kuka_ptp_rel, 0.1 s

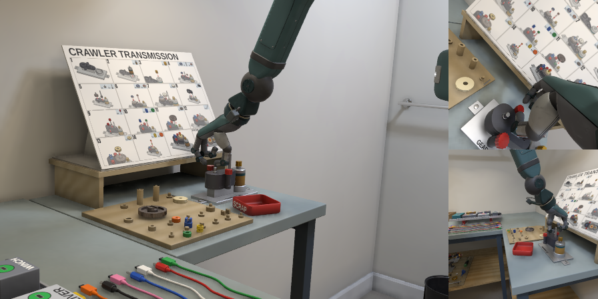R joints 13 64 93 -14 -3, 654 -129 73, 0 -3 -100, 98 -19 0, 12, tips 18 28 106, 18 66 108, 7 43 75. Torso joints 852. Base. Camera 125 1036 336, 39 -91 -17, -92 -40 5

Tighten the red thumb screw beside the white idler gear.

PTP_REL {A1 -0.01, A2 0.36, A3 -0.17, A4 -0.19, A5 0.00}
GRIP(11.5)
